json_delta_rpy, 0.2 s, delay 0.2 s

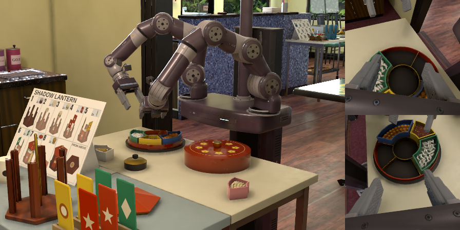R 316 -274 139, 2 69 -72, 100 -2 1, 75. L 355 -131 127, -44 -69 -58, -84 54 -1, 75. Base. Camera 1658 1321 583, -68 -70 -23, -72 70 0

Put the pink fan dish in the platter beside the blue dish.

{"right": {"position": {"x": -3.6, "y": -0.8, "z": 1.0}}, "left": {"position": {"x": -3.5, "y": -0.8, "z": 1.3}, "rotation": {"roll": 0.1, "pitch": -0.1, "yaw": 0.0}}, "base": {"forward": -39.4, "left": -15.1, "turn_left": 4.5}}
